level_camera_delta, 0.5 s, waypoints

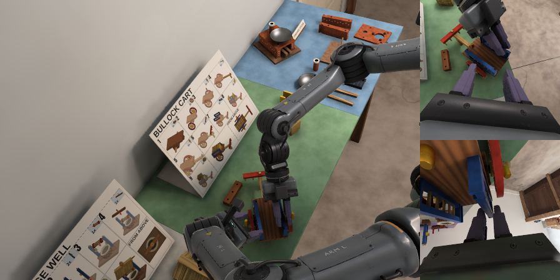R 82 1125 555, 7 71 -70, 99 0 11, 18. L -16 1057 514, 51 71 48, 59 12 -80, 54. Base. Camera 1234, -9 79 61, 99 12 0

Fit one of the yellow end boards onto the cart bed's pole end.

R501467528510495507503 L500500500 B500500500
